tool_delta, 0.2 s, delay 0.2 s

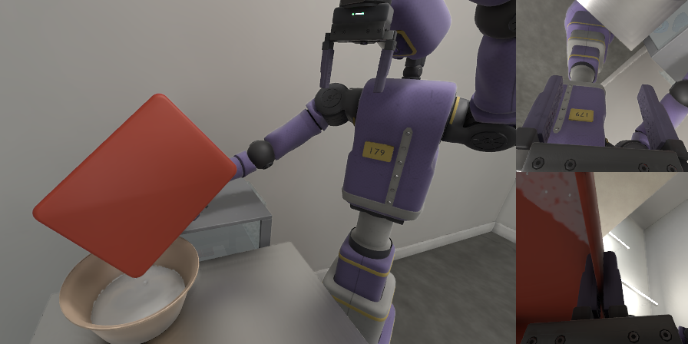R -115 262 411, 29 -16 -94, 68 73 9, 3. L 138 15 392, 0 100 0, -82 0 57, 68. Camera 486, 2 39 92, 100 -4 0

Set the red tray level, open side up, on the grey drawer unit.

R500500500500500500497 L500500500500500500500
